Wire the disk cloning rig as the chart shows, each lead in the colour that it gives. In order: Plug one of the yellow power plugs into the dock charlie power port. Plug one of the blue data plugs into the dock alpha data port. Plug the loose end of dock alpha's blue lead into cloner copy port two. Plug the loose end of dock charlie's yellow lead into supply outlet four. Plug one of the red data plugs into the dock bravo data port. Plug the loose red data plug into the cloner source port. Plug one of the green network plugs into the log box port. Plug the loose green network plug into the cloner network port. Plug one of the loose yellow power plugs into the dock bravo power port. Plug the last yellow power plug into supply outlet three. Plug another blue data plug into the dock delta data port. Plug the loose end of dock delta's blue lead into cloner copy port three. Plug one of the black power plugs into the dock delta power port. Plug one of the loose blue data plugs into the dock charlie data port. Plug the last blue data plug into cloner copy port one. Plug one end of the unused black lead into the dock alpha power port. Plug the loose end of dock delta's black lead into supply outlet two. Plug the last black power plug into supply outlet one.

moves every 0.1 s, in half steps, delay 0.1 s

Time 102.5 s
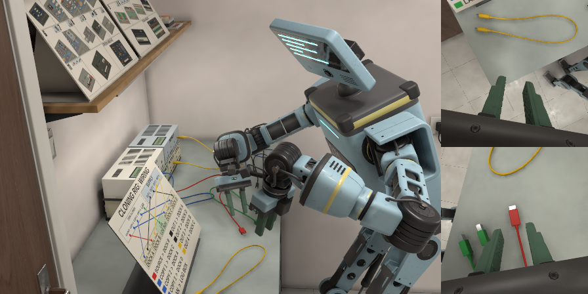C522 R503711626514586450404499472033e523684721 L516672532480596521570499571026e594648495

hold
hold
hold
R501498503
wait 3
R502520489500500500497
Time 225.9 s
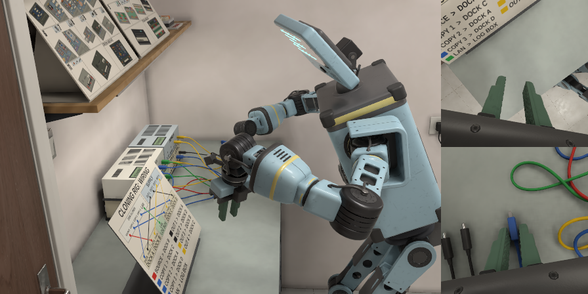C522 R507722706486586450403499524023e577665777 L494672553484596524582499557026e565642501

hold
R501498503 L501502506
R502482511 L501506530500504500500
R506460523 L504514561500510500496
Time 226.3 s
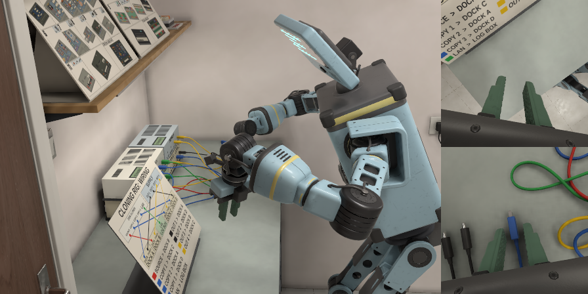C522 R508721707486586450403499524026e577664778 L494672555485596525583499556026e564643501

R508440537500502500500 L507520592500516500500e456502518
R511426544501504498500 L509524611500520500500
R513420555505510496500 L511524619500520500500
R514420561508516496500 L511528622500520500496
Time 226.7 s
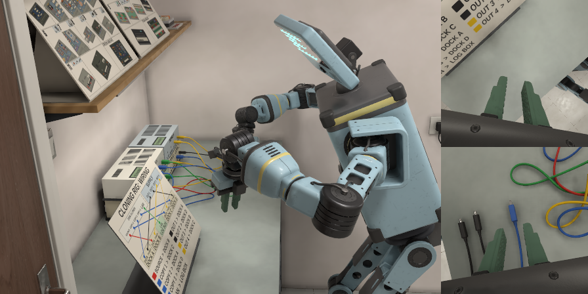C522 R510706716485587452404499528026e584657782 L496677578488596526589499545022e552644507

R514420568509524494500 L510526620500520500500
R518418573511530491500 L510526620500520500500e421512562
R519420578514536490500 L510526620500520500500e424510569
R518420580513540492500 L510524620501520498495e426512576
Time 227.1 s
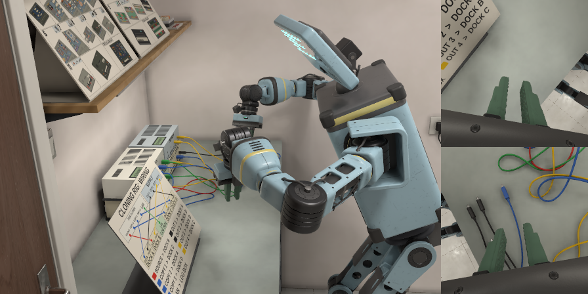C522 R514689732481591463412501548026e592649786 L498683604492596527595499531018e535647521

R516424579513542492500 L511524619503520499500
R518432573512540493500 L511526619502520501500
R513442560512532496500 L510526620502520501500
R510458546508524498500 L511526622503520499496
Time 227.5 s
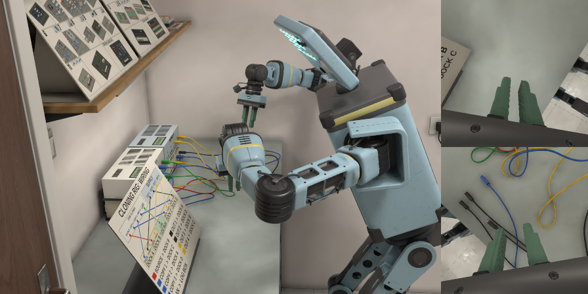C522 R517674747476594477429499571026e598644787 L501688630497596529599498516013e521651541

R505478525504514498500 L510526620503520499500e459512603
L511526619502520501500e467508606
R500500500 L511526619503520502500e474510606
L511526619504520501500
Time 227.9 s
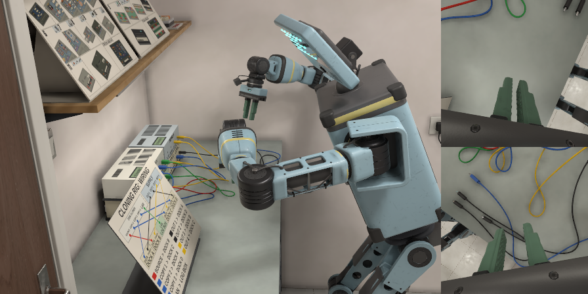C522 R518671750476595480434499575026e599643787 L503694656501595530600498501008e513653564

L509524618503520502500
L509524615503520502503
L508528612504518501503
L509530608504516501489
